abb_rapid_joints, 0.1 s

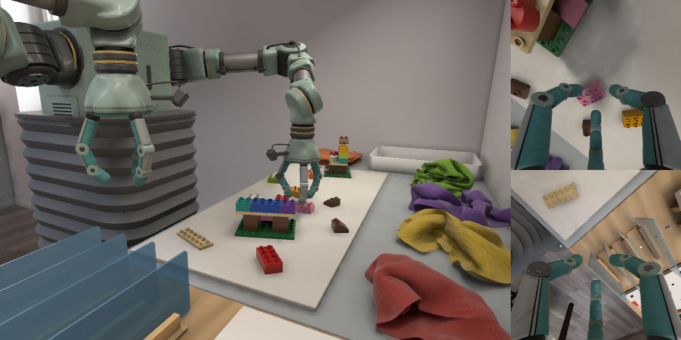R joints 114 59 -109 135 -111 99 -67, 352 -261 190, 0 0 -100, 33 -94 0, 47, tips 0 -31 147, 27 16 147, -27 16 147. L joints 97 31 -118 101 -110 77 -135, 491 159 52, 0 0 -100, -100 3 0, 47, tips 0 31 146, 27 -16 147, -27 -16 146. Torso joints 358. Base. Camera 758 -608 317, -45 86 -24, 89 46 0
T_ROB_R: MoveAbsJ [114.0,58.9,-109.4,134.6,-110.9,99.4,-67.1], vmax, fine, tool0;
T_ROB_R: g_MoveTo 46.7;
T_ROB_R: Set_thumb [0.0,-31.2,146.5];
T_ROB_R: Set_index [27.4,15.7,146.7];
T_ROB_R: Set_middle [-27.2,15.6,146.7];
T_ROB_L: MoveAbsJ [96.8,31.1,-117.8,101.1,-110.4,76.9,-135.4], vmax, fine, tool0;
T_ROB_L: g_MoveTo 46.6;
T_ROB_L: Set_thumb [0.0,31.3,146.4];
T_ROB_L: Set_index [27.1,-15.7,146.6];
T_ROB_L: Set_middle [-27.1,-15.7,146.2];
Set_torso [357.8];
Set_base [0.0,0.0,0.0];

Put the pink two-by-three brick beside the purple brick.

T_ROB_R: g_MoveTo 46.4;
T_ROB_R: Set_thumb [0.0,-31.1,146.4];
T_ROB_R: Set_index [27.2,15.5,146.8];
T_ROB_R: Set_middle [-27.4,15.5,146.7];
T_ROB_L: MoveAbsJ [95.4,31.0,-118.2,101.1,-111.9,75.4,-134.4], vmax, fine, tool0;
T_ROB_L: g_MoveTo 46.4;
T_ROB_L: Set_thumb [0.0,30.7,146.5];
T_ROB_L: Set_index [26.8,-15.4,146.4];
T_ROB_L: Set_middle [-27.2,-15.8,146.2];
Set_base [0.0,-0.1,0.0];
